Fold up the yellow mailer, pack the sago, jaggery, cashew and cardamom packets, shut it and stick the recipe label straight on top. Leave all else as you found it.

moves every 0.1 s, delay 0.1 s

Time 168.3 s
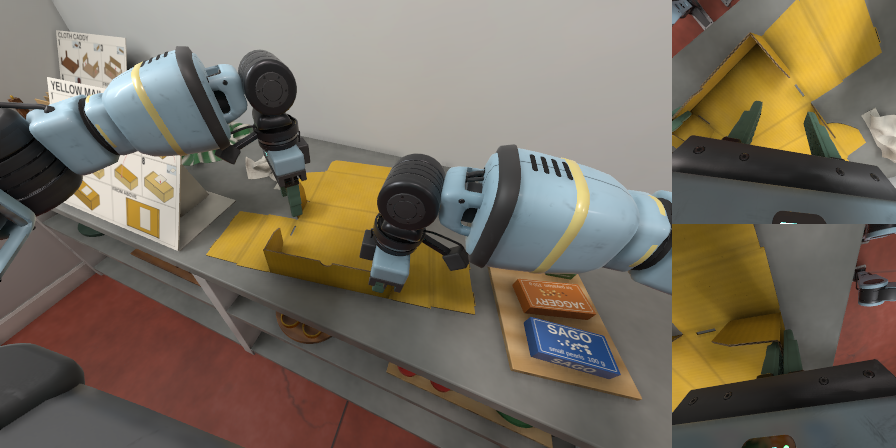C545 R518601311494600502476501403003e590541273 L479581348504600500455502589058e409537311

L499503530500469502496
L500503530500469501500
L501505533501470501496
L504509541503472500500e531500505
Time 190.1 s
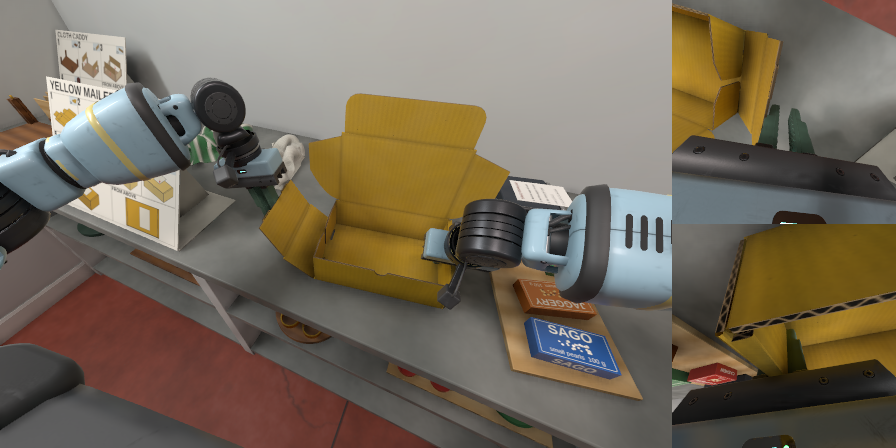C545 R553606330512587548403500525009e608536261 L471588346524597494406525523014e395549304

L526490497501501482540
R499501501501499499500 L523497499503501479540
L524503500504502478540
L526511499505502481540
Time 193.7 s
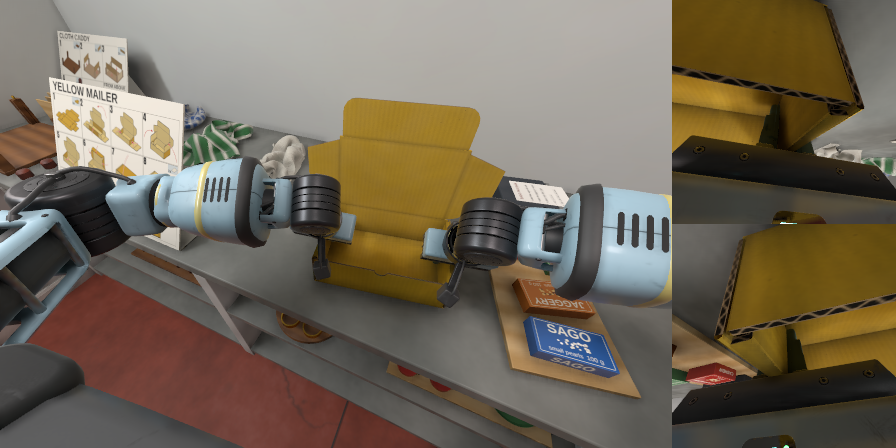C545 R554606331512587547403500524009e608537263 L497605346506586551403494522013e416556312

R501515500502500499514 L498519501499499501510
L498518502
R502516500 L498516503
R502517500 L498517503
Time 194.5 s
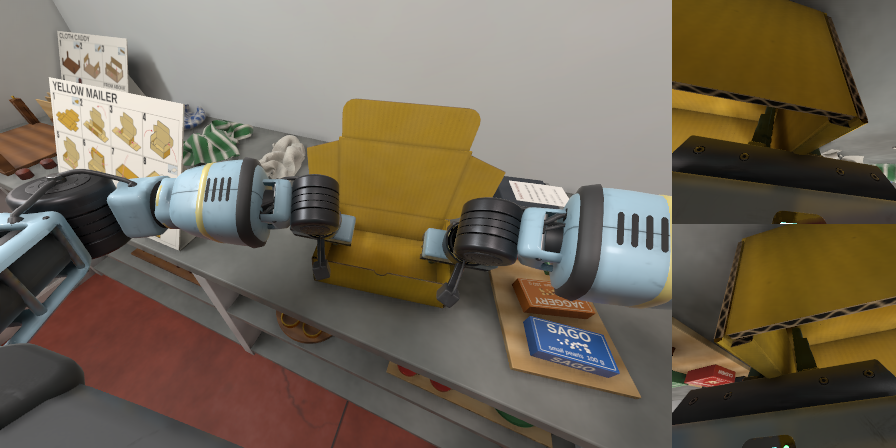C545 R553607331511588547403499524024e608537263 L497607345507587548403495522024e416557312

R502508501502502496510 L498507504503499500510e499499500
R502495499501503494520 L498495503502499500520
R499472492498502496500e497479500 L496472495498499501500
R497451482493501500511e502467494 L492451485493500502513e500487501
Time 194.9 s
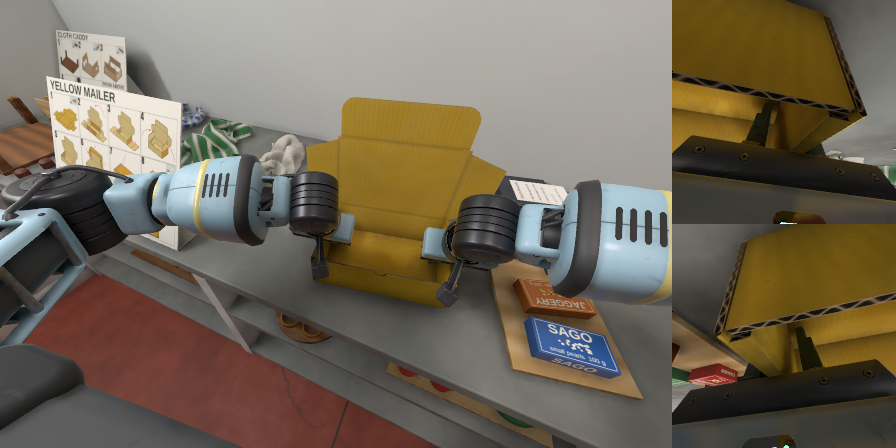C545 R553606329514589544403503525039e607536262 L496605344507588547403496522039e415555311

R504447469488501503500 L482445481489500502500e488471499
R513456460484500505500 L469454484486500502504e478467496
R524471453483500506500 L454466492485500502500e463478489
R532486448482500507500 L443480495486501501505e457491483
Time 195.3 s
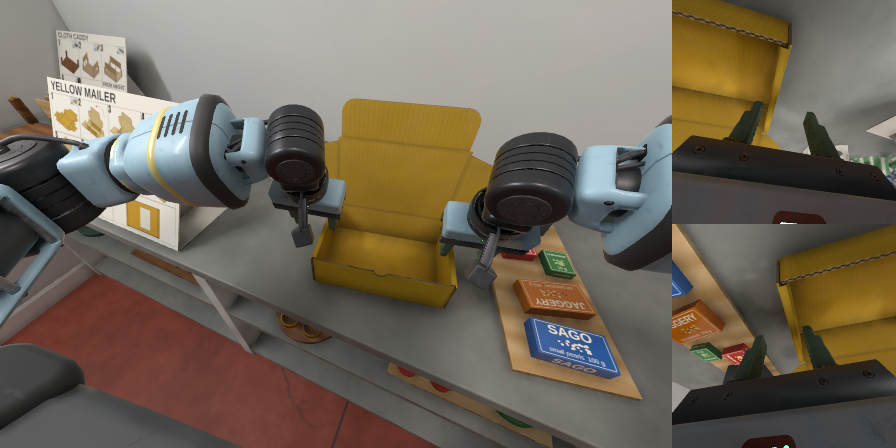C545 R555586318512595529403504526050e611524256 L489585338504594533403496523056e410544311

R538492448481500508500 L440484489488501500500e453495478
R540495451482497507506 L444485477490501500505e453494474
R534497464488486504500 L456486462
R524498479495474502511 L467487451499501500504
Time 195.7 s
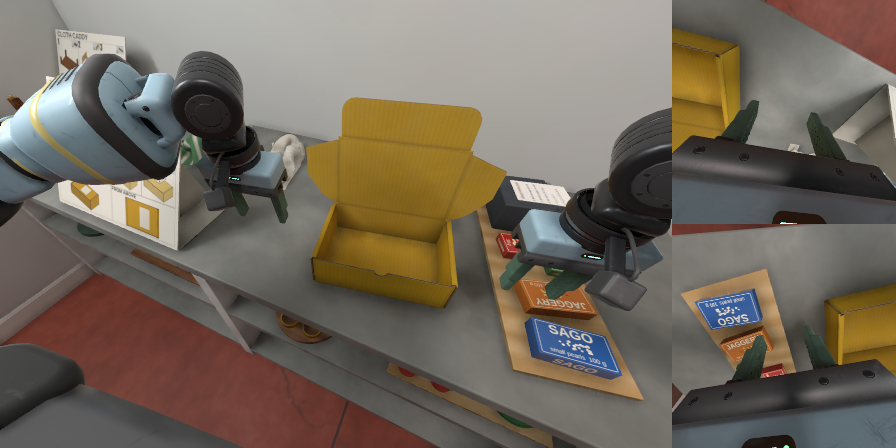C545 R569582299503600507403501524050e625524239 L468578334504598518403500525066e390541302

R520500488498467500500 L471488445501502500500
R519500491499466500506 L474488448501502500500
R519501492500466500500 L484493467
R519502493500466500506e507505485 L494498487
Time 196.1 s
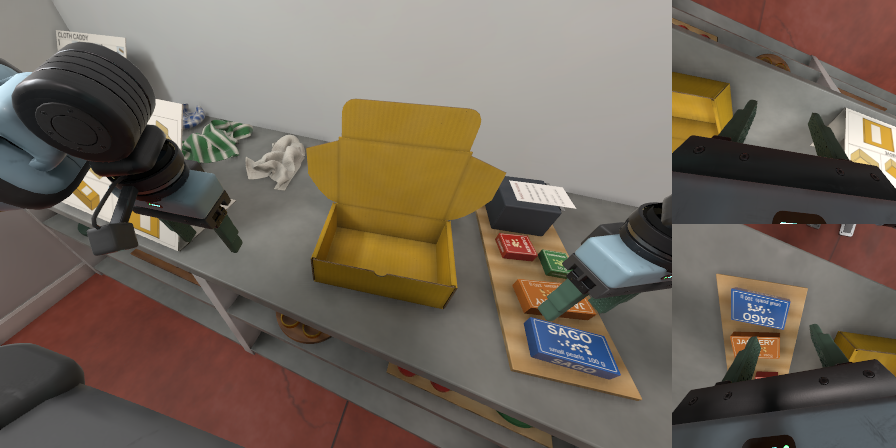C545 R580582290500600500402500479068e631528231 L452572311505598517404501527070e375539290

R519502495500466500500e505502487 L499501498499500501500
R519501496500466500506e506504486
R519501495500467500500e505503487
R520502495500467499506
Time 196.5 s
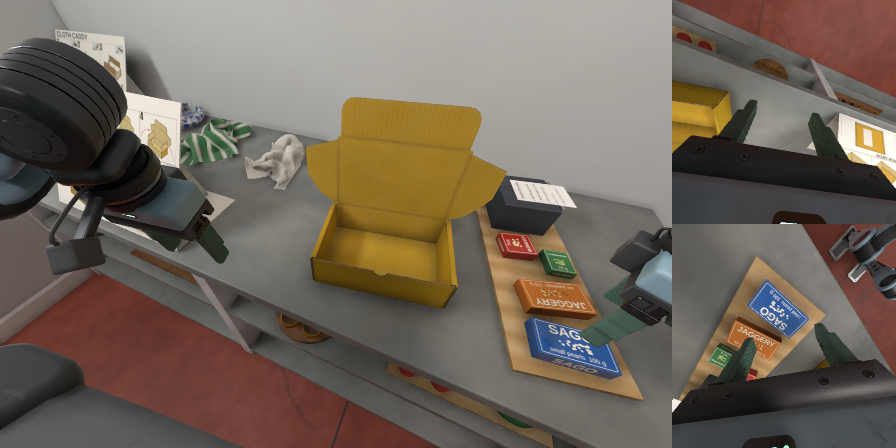C545 R588582287500600500425500434080e634530224 L451571308505598517404500528070e374539289

R520501496501466499500
R518501496501468500500
R511501497500480500500 L500500500
hold
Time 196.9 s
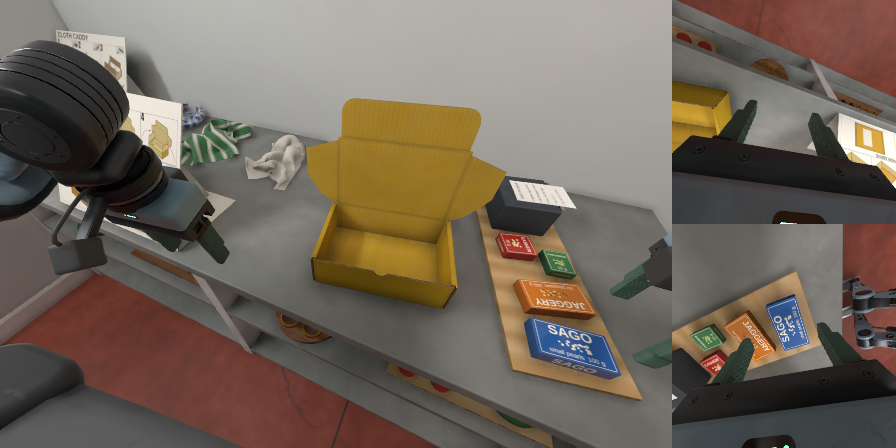C545 R597582285500600500465500406086e636532218 L451572308505598517404500528070e374539289

R500500500500499500500
hold
hold
hold
hold
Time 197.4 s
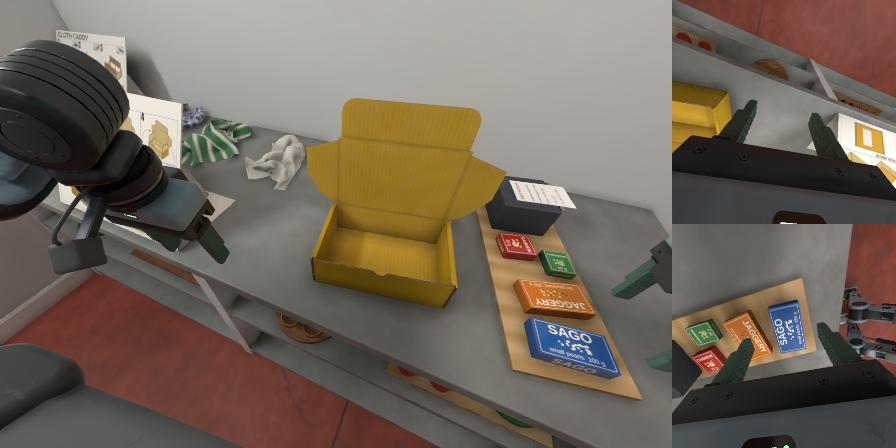C545 R598582285500600500471500404086e636532218 L451572308505598517404500527070e374539289

L500500499
L500499499
hold
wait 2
R490519503500498500488
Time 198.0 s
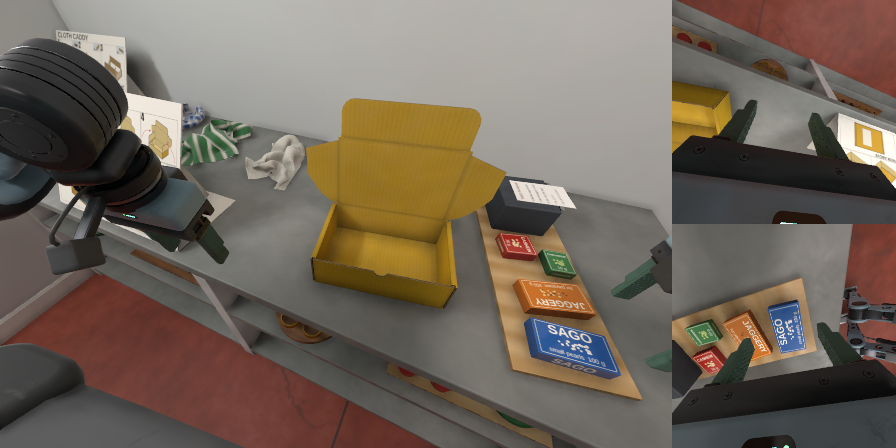C545 R598582285500600500470500404086e636532218 L451571308505598517404500527070e374539289

R481538506500496500500
R485544505e498511512
R495540501e499510506 Le498496498
R500532500
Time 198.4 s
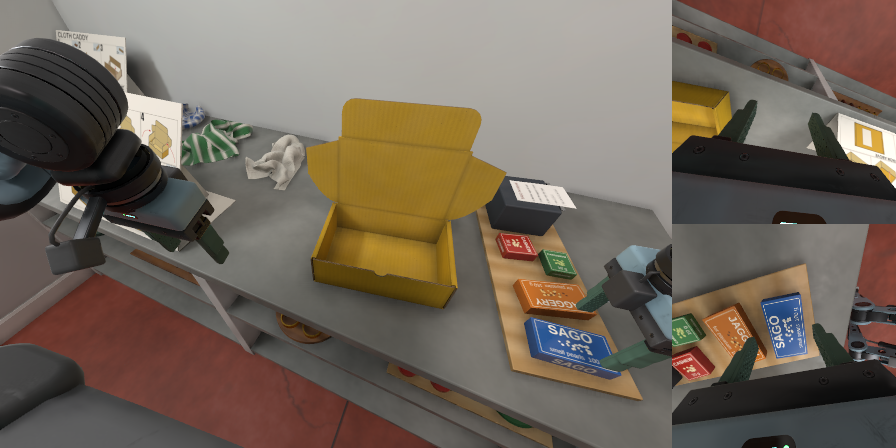C545 R592595286500600500474500403074e635536222 L451571307505599517404500528070e374539289

R501524499
R500514500
hold
hold
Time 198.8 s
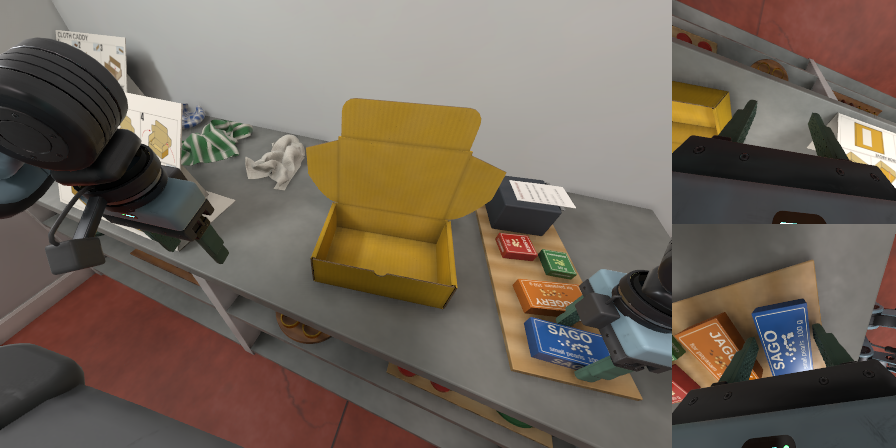C545 R592606286500600500474500403074e635539222 L451571308505598517404500527070e374538288

R500499500500500500472
hold
hold
hold
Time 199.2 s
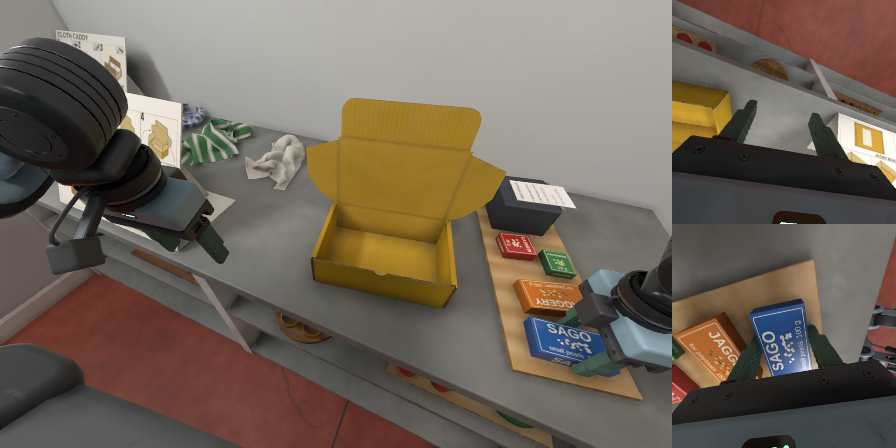C545 R592606286500600500474500403058e635539223 L451571308505598517404500528070e374538288

R500497500
R500477500
R500455500
R499443500e498479497
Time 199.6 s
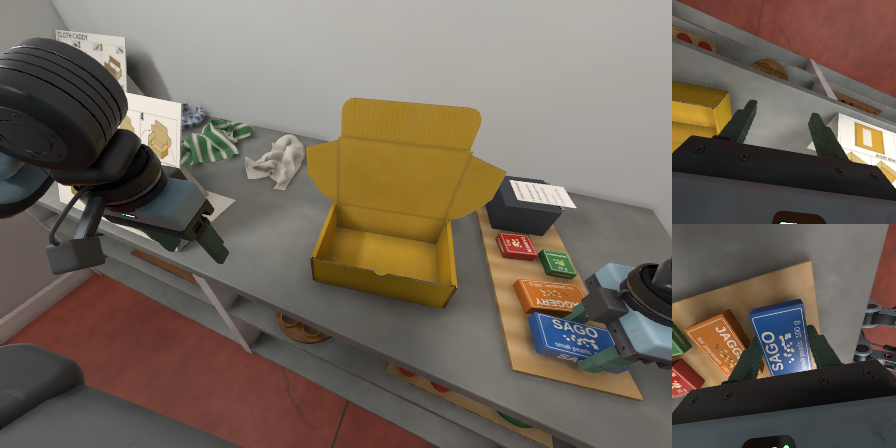C545 R592602286500600500474500403058e635538222 L451571308505599517404500528070e374538288

R499446500e498478499
R500467500
R500489500
hold
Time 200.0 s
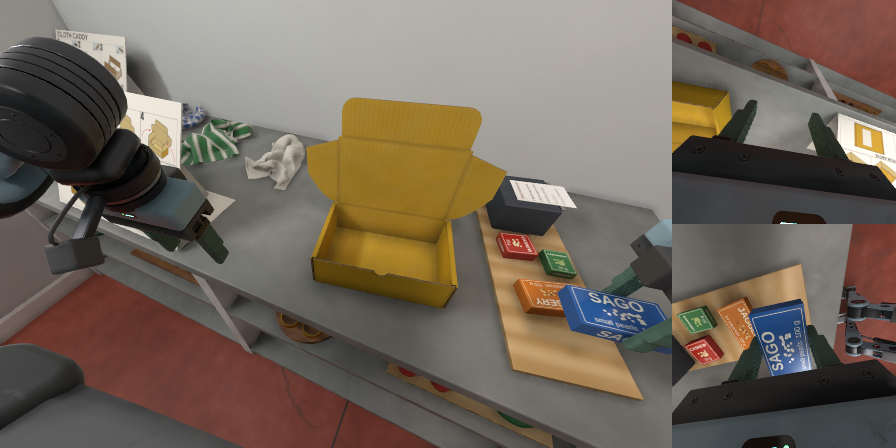C545 R592581286500600500474500403057e635530221 L451571307505598517404500527070e374538288

hold
R494500502500513500500
R488499503500527500500
R486499504500533500500
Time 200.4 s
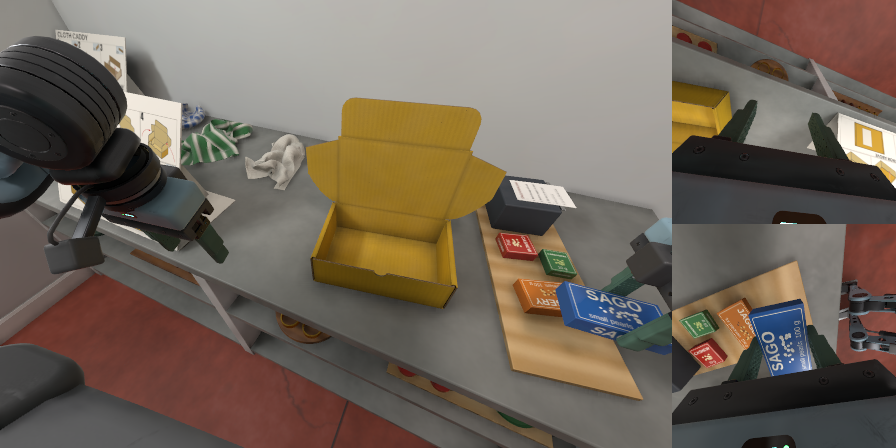C545 R591581287500600500461500408058e634530222 L451571308505598517404500527070e374538289

R486500504500533500500
R486500504500533500500e494494512
R486499503499533500500e495493510
R486499503500533500500e494494511
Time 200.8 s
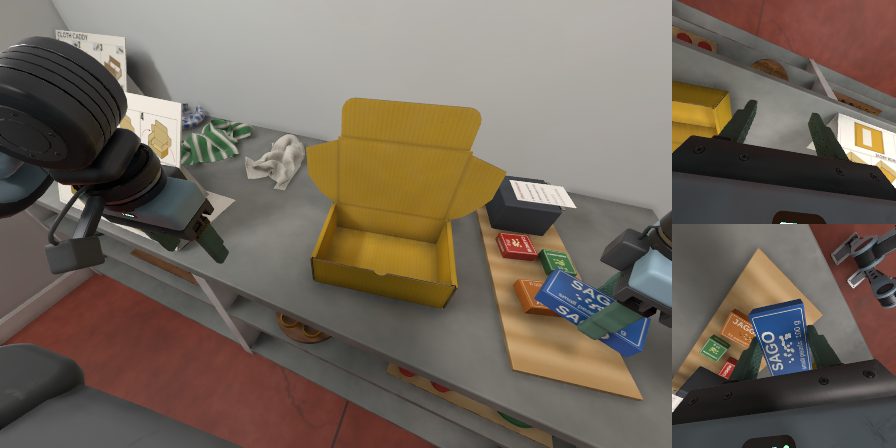C545 R584581289500600500422500437058e632529227 L451571308505598517404500527070e374538289

R485499504500533500500e494494511
R484499505500534501500
R484500506500534501500
R483500507500533500500
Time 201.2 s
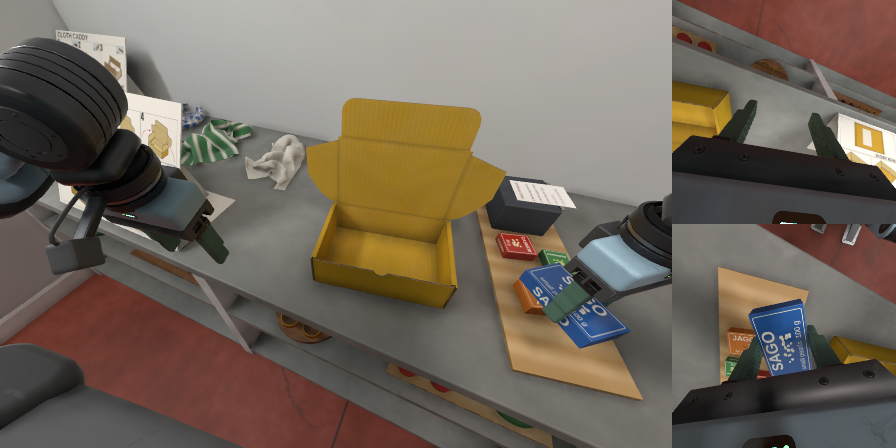C545 R578581290500600500402500482058e630527232 L451571308505598517404500527070e374538288

R479499510500531500500
R469499517500523500500e481493529
R460500525500513500500e472491538
R454501531500506500500e465494543
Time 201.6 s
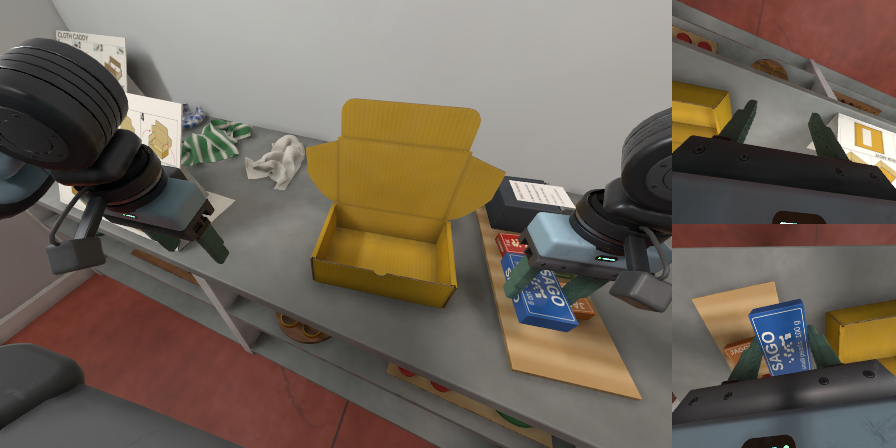C545 R567581296500600500402500521058e624525241 L451571308504598517404500527070e374538289

R450501534e459496544
R449501535e455498542
R450501536e453501538
R450501536e450501534
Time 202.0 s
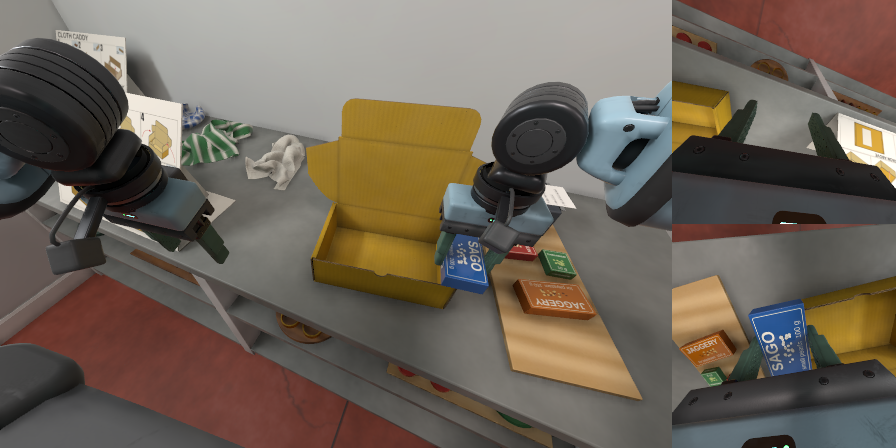C545 R545582311500600499403500525058e607523259 L451571308504598517404500527070e374538289

R449501536e446503531
R449502536e442506528
R451505535e441508523
R458520530
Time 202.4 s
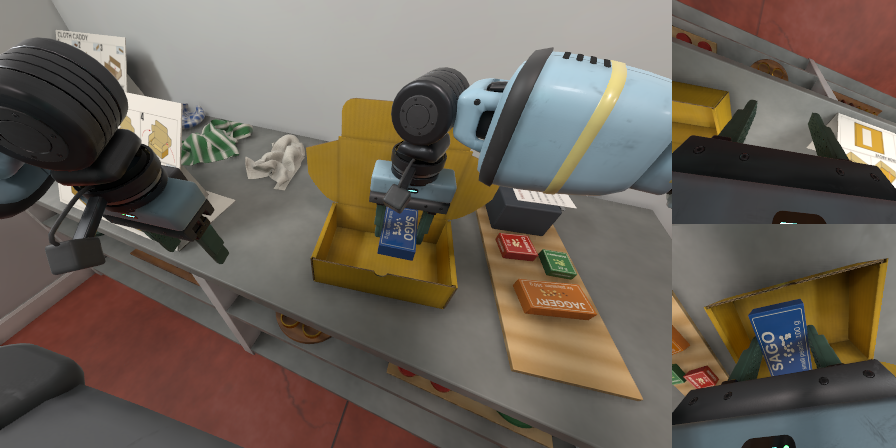C545 R526582324500600499403500525057e584524273 L451571308504598517404500527070e374538289

R468535523
R483545514
R495545506
R501538501e498517502
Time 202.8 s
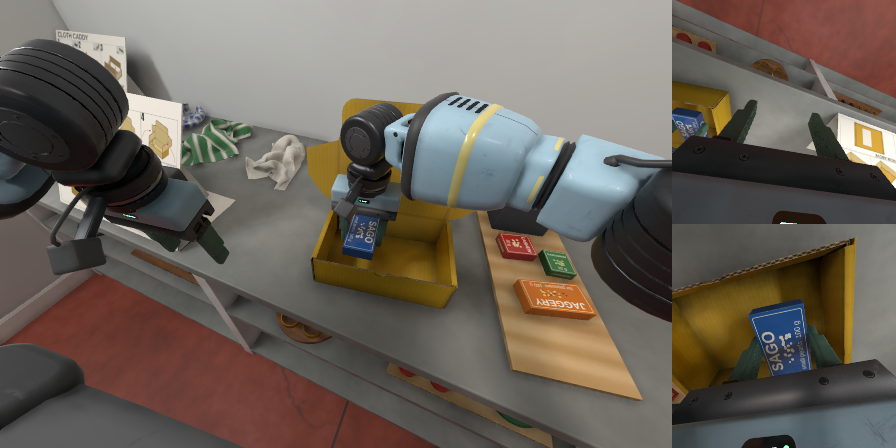C545 R512598334500600499403500525057e566534279 L451572308505599517404500527070e374538288

R502527500e500512501
R501514500e501507500
hold
hold
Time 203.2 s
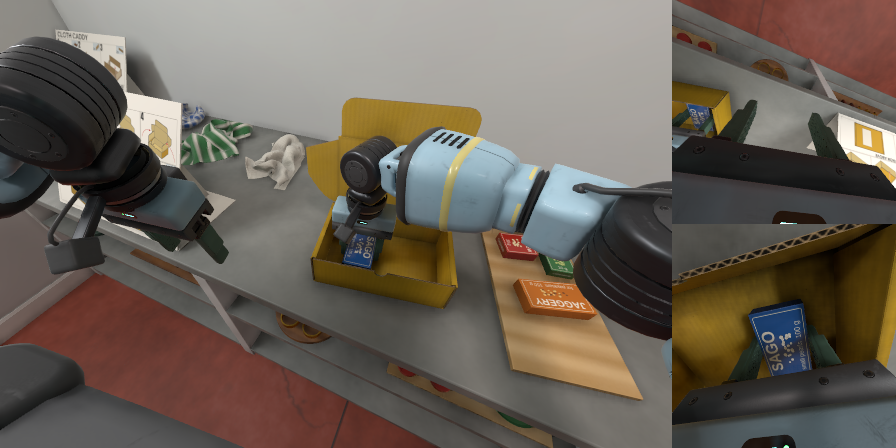C545 R512607334500600500403500525058e565539280 L451571307505598517404500527070e374538288

hold
R501500500500500500517
hold
hold
hold
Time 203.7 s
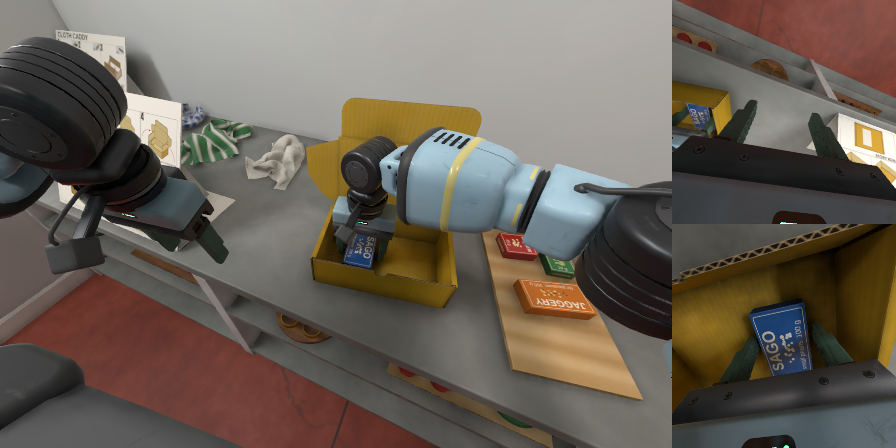C545 R512607334500600500403500524075e565539279 L451571308505598517404500527070e374538288

R499487500
R499463500
R505447498
R515445495e516469495
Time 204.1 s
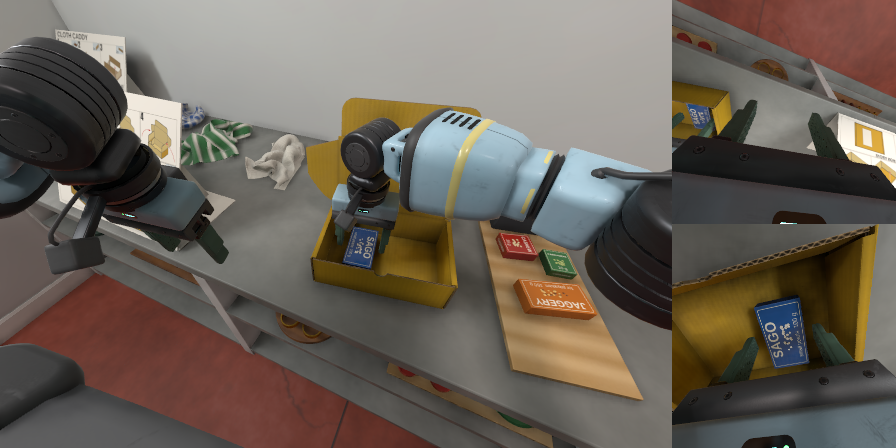C545 R512597334500600500403500524074e566536279 L451571307505599517404500527070e374538288

R529458490e528474492
R543476486e544482486
R552492482e551491483
R556496481e553496479
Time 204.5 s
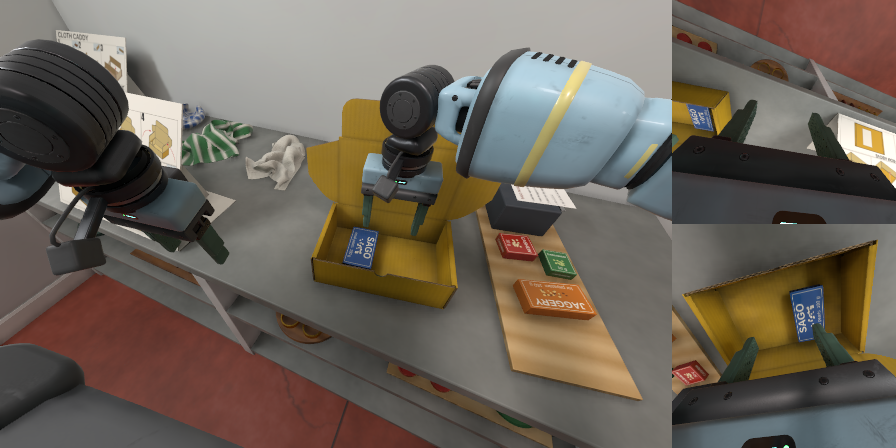C545 R526582330500600501403500524074e578525275 L451571307505599517404500528070e374538288

R557498481e550497476
R557499481e546498474
R557499481
R556500481
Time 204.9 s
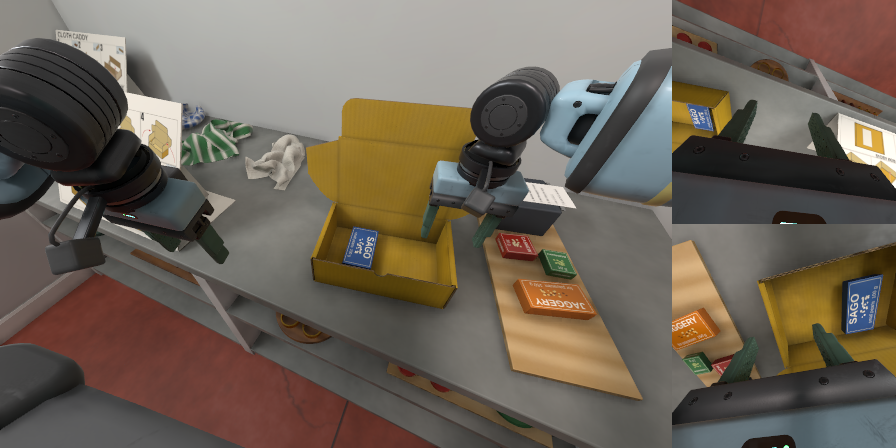C545 R551581322500600501403500524074e600524265 L451571308505598517404500528070e374538288

R555500481499499500500
R553499482499497500500e532500468
R545500485499490499503
R531500490500479499500
